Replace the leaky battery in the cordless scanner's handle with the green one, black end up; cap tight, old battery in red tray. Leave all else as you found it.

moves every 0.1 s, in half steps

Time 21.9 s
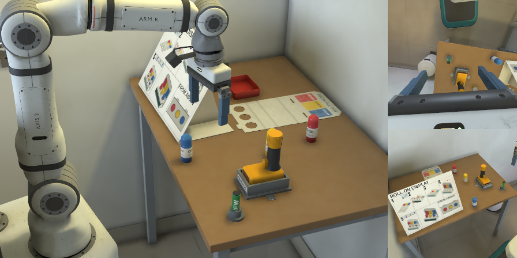C533 R507673538501600500448500586110e416610517

hold
B500500502
B500500509
B500500519
B500500532
R499500502 B500500544
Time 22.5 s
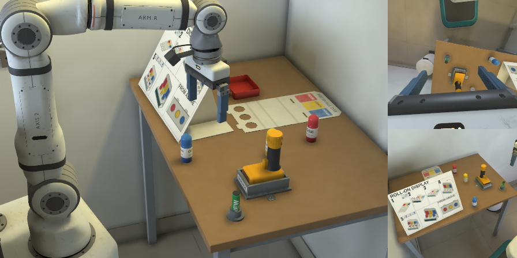C533 R506672542501600500445500584110e416610517

B500500556
R499500502 B500500567
B500501578
B501501587
B501501597
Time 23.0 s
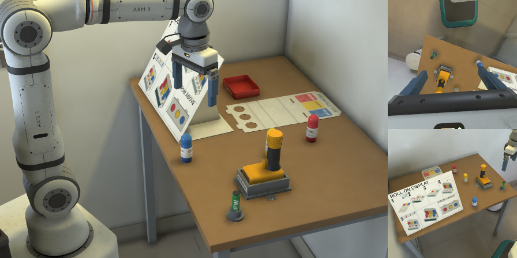C533 R498672560501600501431500573110e415610519

R499500502 B501501605
R499500502500498500500 B500501612
B501502616
R499500502 B501503621
B500502624
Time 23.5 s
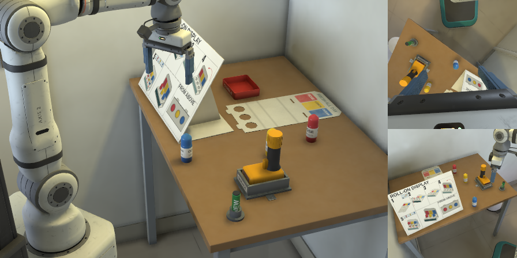C533 R481673585500600501413500550110e412610522

B500503624
B501505621
B499503616
B499504614
B501508604
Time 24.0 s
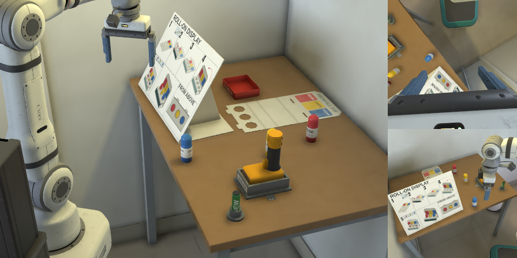C533 R453672605500600501402500519110e408610524

B498504593
B498505587
B500508577
B497506567
R510498492 B496505560
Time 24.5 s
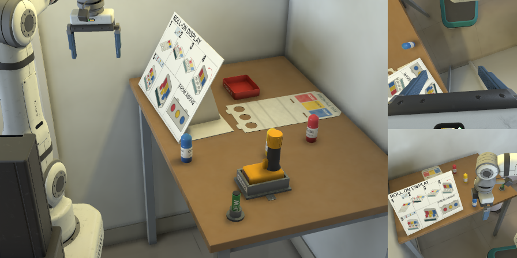C533 R432673614500600501400500498110e405610525

B498508549
B498507539
R504500499500502500500 B497507530
hold
R498502501 B501508507
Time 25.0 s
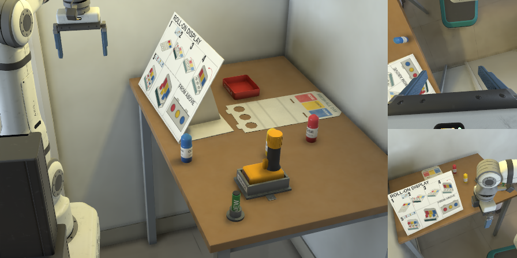C533 R423672616500600501401500490110e404610525

R504500499 B509508494
B518507477
B526506457
B533504436
R502500501 B539502417
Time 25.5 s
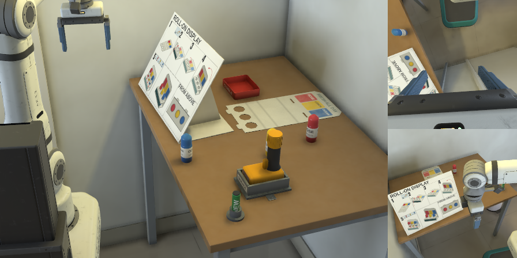C533 R425672628500600501400500493110e403610536

B545500404
R504502501 B549499395
B552497389
B554495387
R500500500500502500500 B555493386
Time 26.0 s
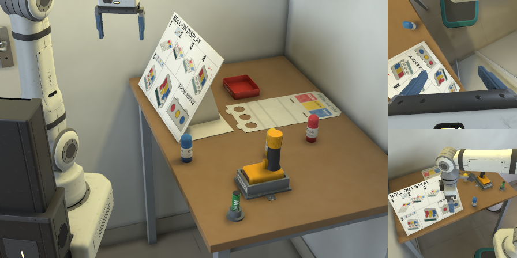C533 R450673647500600501401500516110e407610562

B553491388
B550489395
R501498498 B547487408
B542486426
B535485446
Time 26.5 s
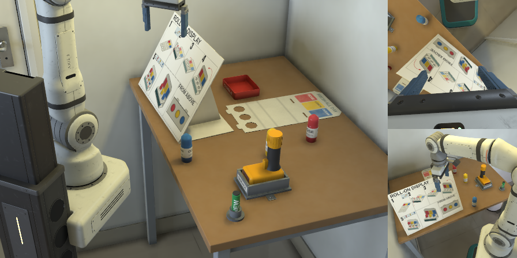C533 R479673654500600500409500542110e416610586

R496498499 B527483467
R500500500500498500500 B518482483
B510481498
R498500499
hold
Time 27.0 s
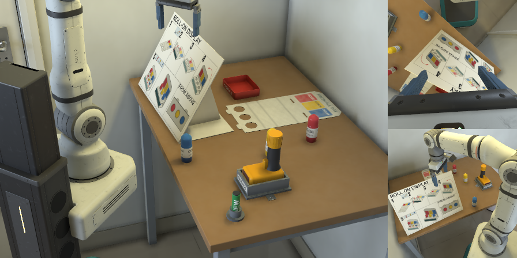C533 R488673657500600500413500549110e420610594

hold
R499500502
hold
hold
hold
hold
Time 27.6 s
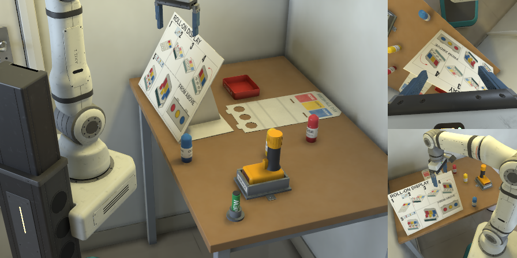C533 R488673657501600501413500548110e420610594

hold
R506500491500512500500 B500500500
R516502479500530500493
R533502461500556500500
R545502448500576500487
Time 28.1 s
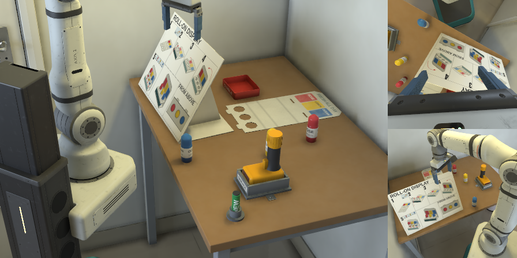C533 R492673652500600501430500571105e420610594

R554504438500592500500
R556506432498598499490
R558508431498600499500
R558510433498600499495
R558514433498600499500
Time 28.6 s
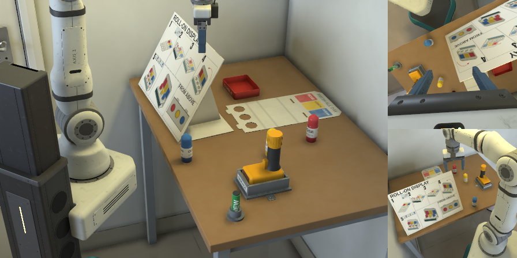C533 R507675634500600500510500599085e423610595

R556516432498600499495
R556518432499600498500
R558520433499600498496
R558522433498602499500
R558526431500602500496
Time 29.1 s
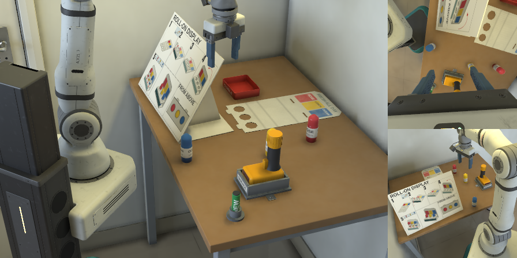C533 R521680616500600500585500553073e431611596

R558530433498600499500
R558532433498600499497
R558536433498600499500
R558540433499600498500
R556542432499600498500
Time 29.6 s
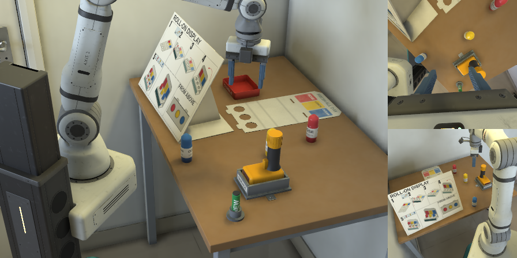C533 R536689598500600500594500466069e444613595

R556544432498600499495
R558548433498600499500
R558550433498600499500
R555548436499598498500
R549544441499590498500
